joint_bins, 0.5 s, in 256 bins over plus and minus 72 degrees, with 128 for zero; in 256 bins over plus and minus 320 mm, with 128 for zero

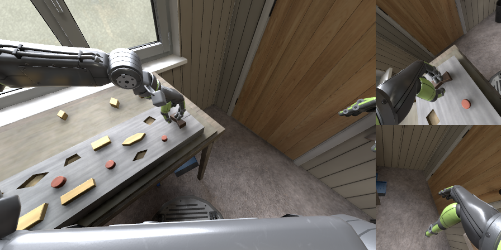R joints 114 113 -75 126 -90 91 -159, 278 -471 161, 1 0 -100, 99 -16 1, 96, tips 15 -12 123, 21 106 124, 4 106 125, -13 107 122, -28 104 102. L joints 118 37 -109 118 95 -48 29, 404 35 87, -7 4 -100, -59 80 7, 19, tips 15 -29 124, 23 -63 125, 6 -63 125, -10 -41 63, -22 -39 57. Torso joints 243. Base. Head -2 51. Camera 95 -5 426, 63 -2 -78, -4 -100 0

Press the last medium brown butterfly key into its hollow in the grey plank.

128 127 128 128 128 128 128 255 128 128 128 128 128 128 128 128 128 128 128 128 128 128 128 123 128 125 129 120 131 131 61 128 128 128 128 127 128 128 127 128 128 128 128 128 128 129 128 128 128 128 128 128
